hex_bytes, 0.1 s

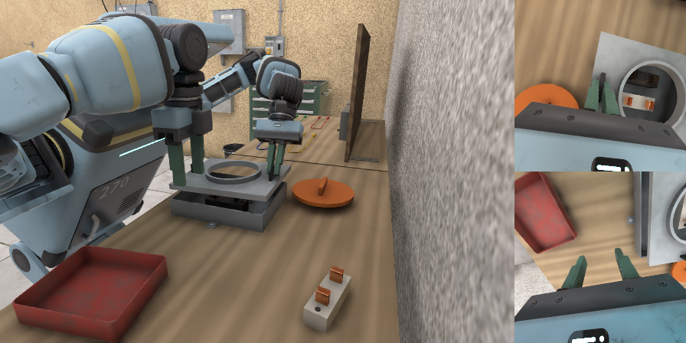R -123 199 518, 0 100 0, 35 0 94, 52. L 39 264 703, -16 87 -47, -94 2 35, 7. Base. Camera 371, 0 36 93, 100 0 0

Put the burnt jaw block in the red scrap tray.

80587882880080080087471680B766800800800FFC800800800
